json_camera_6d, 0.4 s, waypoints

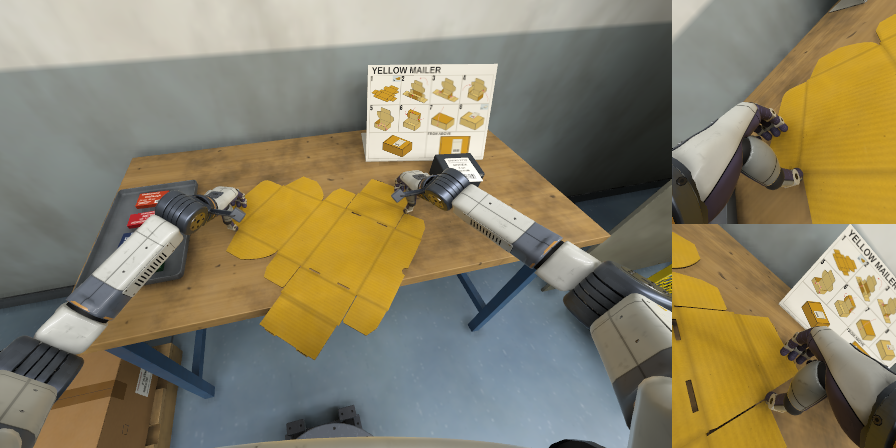R 199 -74 806, -4 46 89, -20 -87 45, 60, tips 16 10 124, 21 84 126, 4 84 125, -12 85 122, -27 84 111. L -275 -24 762, 3 46 89, -11 88 -45, 60, tips 16 -9 124, 21 -84 126, 4 -84 125, -12 -85 122, -27 -84 111. Base. Head -2 49. Camera 580, 0 -66 -75
{"right": {"position": [0.199, -0.074, 0.806], "rotation": [-0.979, 0.154, -0.130, -0.196, -0.873, 0.446], "gripper": 0.060, "thumb": [0.016, 0.010, 0.124], "index": [0.021, 0.084, 0.126], "middle": [0.004, 0.084, 0.125], "ring": [-0.012, 0.085, 0.122], "little": [-0.027, 0.084, 0.111]}, "left": {"position": [-0.275, -0.024, 0.762], "rotation": [0.994, 0.082, -0.078, -0.108, 0.884, -0.454], "gripper": 0.060, "thumb": [0.016, -0.009, 0.124], "index": [0.021, -0.084, 0.126], "middle": [0.004, -0.084, 0.125], "ring": [-0.012, -0.085, 0.122], "little": [-0.027, -0.084, 0.111]}, "base": [0.000, 0.000, 0.000], "head": [-0.033, 0.850]}

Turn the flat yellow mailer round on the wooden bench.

{"right": {"position": [0.208, -0.017, 0.758], "rotation": [-0.978, 0.159, -0.136, -0.204, -0.872, 0.444], "gripper": 0.063, "thumb": [0.016, 0.007, 0.124], "index": [0.021, 0.085, 0.126], "middle": [0.004, 0.083, 0.125], "ring": [-0.012, 0.085, 0.122], "little": [-0.028, 0.087, 0.110]}, "left": {"position": [-0.267, -0.056, 0.793], "rotation": [0.994, 0.081, -0.074, -0.106, 0.885, -0.453], "gripper": 0.058, "thumb": [0.015, -0.011, 0.124], "index": [0.021, -0.084, 0.126], "middle": [0.004, -0.084, 0.125], "ring": [-0.012, -0.085, 0.122], "little": [-0.028, -0.087, 0.110]}, "base": [0.000, 0.000, 0.000], "head": [-0.033, 0.849]}
